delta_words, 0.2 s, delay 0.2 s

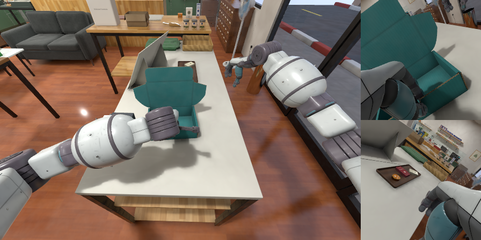R 300 448 744, -3 99 13, -25 -14 96, 69, tips 21 13 153, 30 103 155, 6 103 154. L -34 513 404, 0 100 9, 4 9 -99, 0, tips 22 -48 152, 29 -65 154, 7 -65 154. Base. Head 0 47. Camera 1374, 0 73 68, 100 0 0

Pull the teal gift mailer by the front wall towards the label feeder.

R down 1 open 1t500500500i500500500m500500500 L left 3 down 2 near 36 tipnear 1 open 1t503476490i500516493m500509496 B500500500 E499500
